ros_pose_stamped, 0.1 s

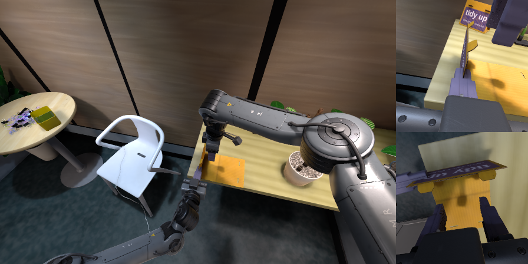R 623 -155 122, 3 -2 -100, 91 -41 4, 54. L 583 -87 57, 90 -40 -20, -40 -91 1, 0. Base. Camera 237 -15 721, 65 -13 -75, -19 -98 0
right_pose: {position: {x: 0.6234, y: -0.1554, z: 0.1220}, orientation: {x: 0.839, y: 0.543, z: 0.009, w: 0.018}}
right_gripper: {position: 0.0544}
left_pose: {position: {x: 0.5831, y: -0.0870, z: 0.0566}, orientation: {x: 0.757, y: -0.158, z: 0.620, w: 0.133}}
left_gripper: {position: 0.0002}
base: {forward: 0.0000, left: 0.0000, turn_left: 0.000}

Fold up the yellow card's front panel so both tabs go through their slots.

right_pose: {position: {x: 0.6090, y: -0.1943, z: 0.0909}, orientation: {x: 0.839, y: 0.542, z: 0.028, w: 0.042}}
right_gripper: {position: 0.0144}
left_pose: {position: {x: 0.5833, y: -0.0911, z: 0.0717}, orientation: {x: 0.758, y: -0.158, z: 0.619, w: 0.132}}
left_gripper: {position: 0.0005}
base: {forward: 0.0000, left: 0.0001, turn_left: 0.000}
